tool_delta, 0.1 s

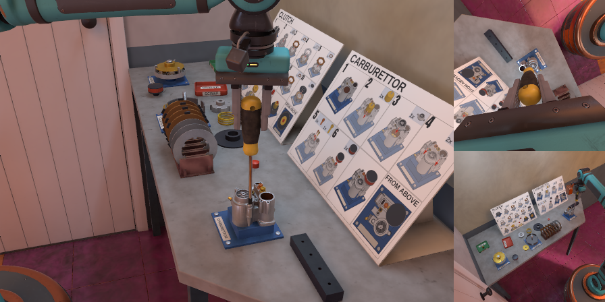R 39 323 657, 0 100 0, -100 0 8, 33. Camera 581, 0 50 87, 100 0 0

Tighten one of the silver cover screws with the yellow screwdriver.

R498498502500500570490
